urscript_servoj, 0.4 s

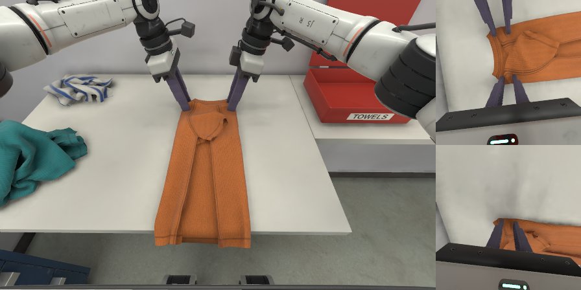R joints 91 8 -88 44 -79 85 -54, 605 -41 799, -3 24 -97, -100 -1 3, 27. L joints 96 17 -100 52 112 -81 -57, 603 98 799, -3 -24 -97, -100 0 3, 24. Torso joints 210. Base. Head 0 52. Camera 144 0 1173, 62 0 -78, 0 -100 0
servoj([1.5816, 0.1411, -1.5340, 0.7739, -1.3727, 1.4857, -0.9489]) # right
rq_move(200) # right
servoj([1.6696, 0.2937, -1.7411, 0.8990, 1.9537, -1.4087, -0.9938]) # left
rq_move(207) # left
set_torso([0.210])
set_base([0.000, 0.000, 0.0000])
set_head([0.0017, 0.9018])

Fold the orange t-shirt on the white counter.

servoj([1.5756, 0.1366, -1.5351, 0.7629, -1.3724, 1.4842, -0.9556]) # right
rq_move(211) # right
servoj([1.6641, 0.2930, -1.7394, 0.8944, 1.9546, -1.4075, -0.9970]) # left
rq_move(216) # left
set_base([0.000, 0.000, 0.0001])
set_head([-0.0001, 0.9012])
